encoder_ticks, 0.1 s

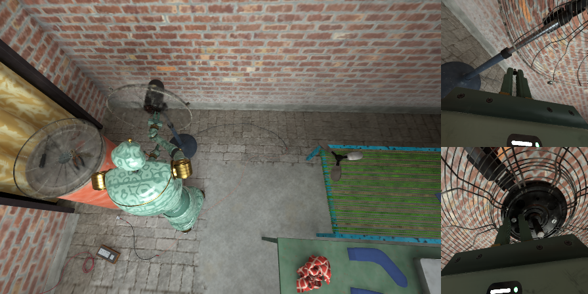R joints 42 -11 -49 55 -55 -64 139, 665 2 997, 99 -16 2, 13 87 48, 18. L joints 29 15 -81 54 -67 -50 13, 507 84 721, 93 -26 -25, -3 -74 67, 9. Torso joints 379. Base. Camera -331 -459 2359, 40 -2 -91, -14 -99 -4
2530,1924,1494,2669,1426,1318,3634,18,2383,2220,1125,2665,1285,1475,2191,9,379,0,0,2048

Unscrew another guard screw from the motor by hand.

2539,1934,1471,2672,1451,1304,3449,1,2383,2220,1125,2665,1285,1476,2191,0,379,0,0,2048
